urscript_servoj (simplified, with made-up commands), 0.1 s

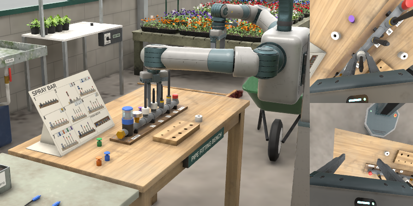R joints 107 59 -87 130 -72 97 -107, 440 -282 268, 0 0 -100, 0 100 0, 128. L joints 92 20 -100 88 92 -81 -157, 645 57 97, 0 0 -100, -70 -71 0, 36. Torso joints 687. Base. Camera -354 2110 842, 41 -86 -31, -90 -44 0
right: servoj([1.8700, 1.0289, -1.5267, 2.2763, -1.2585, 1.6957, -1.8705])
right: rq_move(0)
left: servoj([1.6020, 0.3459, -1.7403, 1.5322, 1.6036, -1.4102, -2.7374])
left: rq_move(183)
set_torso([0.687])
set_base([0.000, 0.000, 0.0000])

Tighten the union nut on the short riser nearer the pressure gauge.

left: servoj([1.5998, 0.3463, -1.7419, 1.5335, 1.6020, -1.4090, -2.7446])
left: rq_move(203)
set_base([0.000, 0.000, 0.0005])
